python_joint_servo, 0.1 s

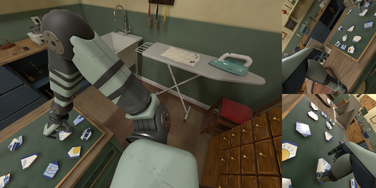R joints 144 7 5 117 -18 1 -40, 491 -108 76, 1 3 -100, 74 67 2, 38, tips 12 4 104, 12 74 105, 5 37 62, -8 34 56. L joints 169 71 47 100 80 -29 -88, 424 376 275, 1 0 -100, -87 50 -1, 81, tips 13 10 103, 18 -89 104, 3 -90 105, -11 -90 102. Torso joints 678. Base. Head -75 50. Camera 73 -75 567, 17 -62 -77, -96 -26 0
right.servo_j([2.507, 0.116, 0.086, 2.042, -0.314, 0.025, -0.697])
right.gripper.move(0.038)
right.move_thumb(0.012, 0.004, 0.104)
right.move_index(0.012, 0.074, 0.105)
right.move_middle(0.005, 0.037, 0.062)
right.move_ring(-0.008, 0.034, 0.056)
left.servo_j([2.950, 1.243, 0.817, 1.738, 1.404, -0.508, -1.543])
left.gripper.move(0.081)
left.move_thumb(0.013, 0.010, 0.103)
left.move_index(0.018, -0.089, 0.104)
left.move_middle(0.003, -0.090, 0.105)
left.move_ring(-0.011, -0.090, 0.102)
torso.move(0.678)
base.move(0.000, 0.000, 0.000)
head.move(-1.303, 0.879)

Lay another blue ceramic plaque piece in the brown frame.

right.servo_j([2.475, 0.140, 0.072, 1.995, -0.446, -0.153, -0.979])
right.gripper.move(0.039)
